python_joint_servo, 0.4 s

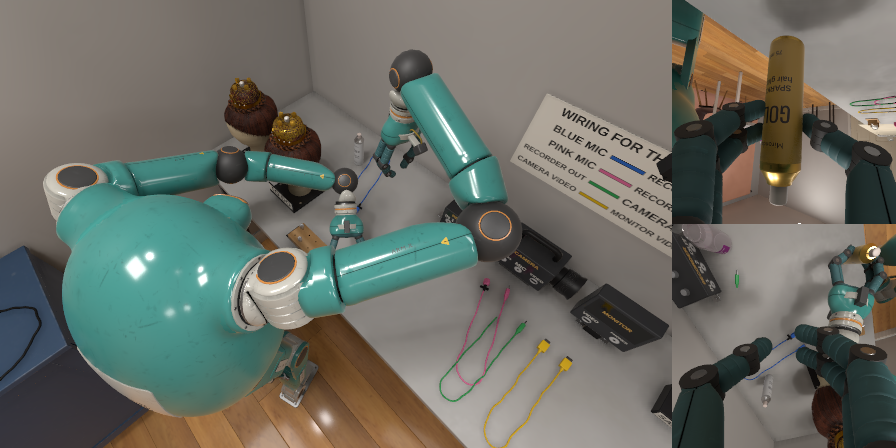R joints 90 79 -53 106 106 -106 -89, 420 -292 356, 0 0 -100, -77 64 -1, 20, tips 0 -19 145, 12 17 146, -12 18 146. L joints 80 -4 -73 55 -59 77 1, 243 -247 111, -72 -37 -59, 46 -89 -1, 27, tips 0 22 145, 12 -23 147, -12 -22 146. Torso joints 479. Base. Camera -121 -422 948, 48 27 -84, 43 -90 -4
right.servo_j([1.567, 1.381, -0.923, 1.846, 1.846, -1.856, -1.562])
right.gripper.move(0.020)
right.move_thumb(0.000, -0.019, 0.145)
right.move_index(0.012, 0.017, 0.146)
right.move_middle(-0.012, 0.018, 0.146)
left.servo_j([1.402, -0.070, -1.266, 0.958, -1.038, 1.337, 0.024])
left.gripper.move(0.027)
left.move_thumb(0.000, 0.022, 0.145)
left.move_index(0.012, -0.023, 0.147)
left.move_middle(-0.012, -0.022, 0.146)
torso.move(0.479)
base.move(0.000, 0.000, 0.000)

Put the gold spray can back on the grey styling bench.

right.servo_j([1.566, 1.380, -0.923, 1.846, 1.846, -1.856, -1.562])
right.move_index(0.012, 0.018, 0.146)
left.servo_j([1.377, -0.100, -1.283, 0.891, -1.047, 1.339, -0.028])
left.gripper.move(0.012)
left.move_thumb(0.000, -0.003, 0.135)
left.move_index(0.012, -0.001, 0.139)
left.move_middle(-0.012, -0.003, 0.139)
